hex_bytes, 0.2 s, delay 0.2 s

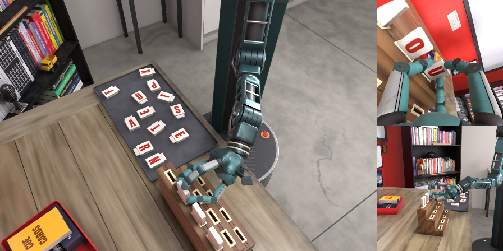R -12 658 310, -85 7 -53, -48 -52 71, 34, tips 0 -26 152, 16 9 149, -27 16 152. Base. Camera 1587, -1 79 61, 100 1 0

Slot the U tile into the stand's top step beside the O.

7F67F4803800800800DF780080080080D8008017FF8007F3800800800
